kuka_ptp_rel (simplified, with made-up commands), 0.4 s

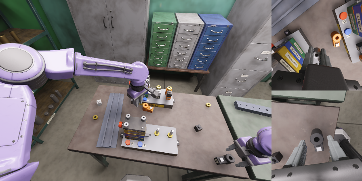R joints 117 122 53 133 -74 -110 -50, 288 -441 76, 0 0 -100, -98 -20 0, 54. L joints 121 14 56 93 -37 -77 134, 489 24 173, 1 -1 -100, 75 -66 1, 19. Torso joints 795. Base. Camera 129 6 670, 67 5 -74, 8 -100 0

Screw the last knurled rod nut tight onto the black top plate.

R: PTP_REL {A1 0.05, A2 -0.04, A3 -0.22, A4 -0.11, A5 -0.20, A6 0.19, A7 -0.11}
L: PTP_REL {A1 9.84, A2 1.02, A3 3.63, A4 12.23, A5 5.62, A6 -0.33, A7 10.75}
L: GRIP(0.1)
SET_torso({t1 0.9})
